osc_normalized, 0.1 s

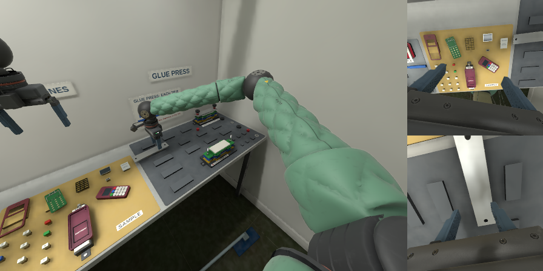R 793 -13 62, -1 -1 -100, 94 34 -1, 60. L 677 301 322, 0 0 -100, 0 -100 0, 110. Base. Camera 145 -30 552, 75 -31 -59, -38 -92 1

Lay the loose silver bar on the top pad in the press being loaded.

[0.016, 0.036, -0.010, 0.000, 0.000, 0.000, -0.10, 0.000, 0.000, 0.000, 0.000, 0.000, 0.000, -1.00, 0.000, 0.000, 0.000]
